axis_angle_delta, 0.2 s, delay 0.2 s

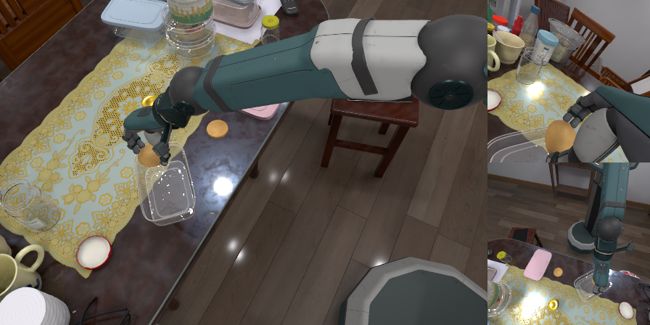R 481 666 182, -11 12 -99, 72 69 0, 50, tips 15 11 124, 21 77 125, 5 77 125. Camera 19 569 840, 50 -11 -86, -27 -96 -4

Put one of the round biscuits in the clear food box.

position: 0.0 0.0 -4.6; rotation: 0.24 0.73 0.64 0.1; gripper: 3.6; thumb: 0.0 0.8 -0.1; index: 0.0 -0.3 0.0; middle: 0.0 -0.5 -0.1
